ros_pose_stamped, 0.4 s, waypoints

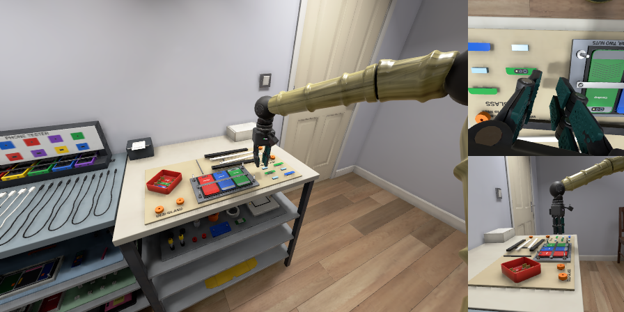R 780 -156 81, 0 1 -100, -9 100 1, 24. Camera 141 -5 474, 87 -4 -50, -5 -100 0
pose: {position: {x: 0.7804, y: -0.1558, z: 0.0809}, orientation: {x: -0.047, y: 0.999, z: 0.003, w: 0.000}}
gripper: {position: 0.0244}

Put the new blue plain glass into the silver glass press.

pose: {position: {x: 0.7757, y: -0.2319, z: 0.0806}, orientation: {x: 0.313, y: 0.950, z: 0.001, w: 0.000}}
